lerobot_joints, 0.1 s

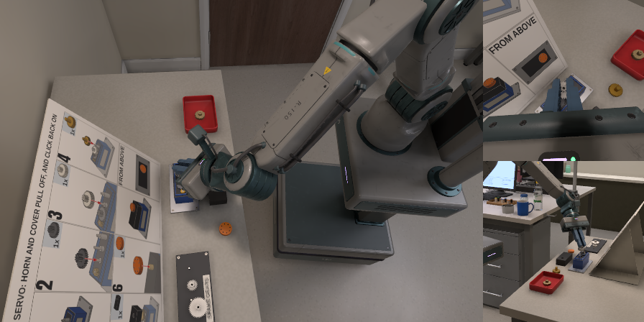R joints -30 33 9 102 -72 52 -61, 611 222 101, 63 -38 -68, -52 -86 0, 8. Torso joints 424. Camera 512 528 688, -5 -50 -87, -99 -5 9
{"j1.pos": -29.9, "j2.pos": 33.2, "j3.pos": 9.2, "j4.pos": 102.0, "j5.pos": -71.7, "j6.pos": 51.7, "j7.pos": -60.8, "grip.pos": 7, "t1.pos": 424.1}

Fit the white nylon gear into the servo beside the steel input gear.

{"j1.pos": -30.4, "j2.pos": 33.6, "j3.pos": 8.8, "j4.pos": 102.2, "j5.pos": -72.6, "j6.pos": 51.9, "j7.pos": -59.8, "grip.pos": 0, "t1.pos": 424.0}
